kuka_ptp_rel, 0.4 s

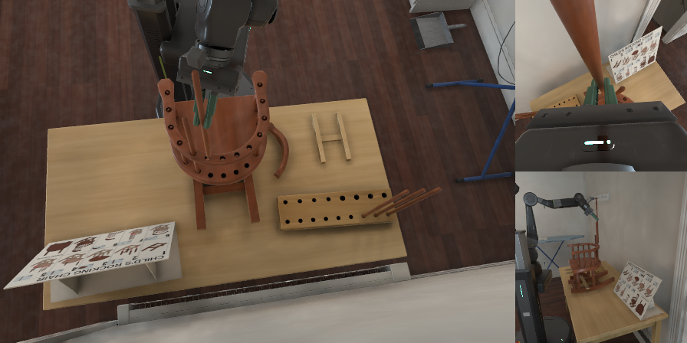R joints 70 16 70 -21 58 34, 130 -574 626, -9 -65 -75, -99 14 -1, 10. Torso joints 452. Base. Camera 231 -891 1303, 3 32 -95, 99 12 7

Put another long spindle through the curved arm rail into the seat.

PTP_REL {A1 0.44, A2 -0.05, A3 1.16, A4 -0.07, A5 -0.69, A6 0.03}
GRIP(0.5)
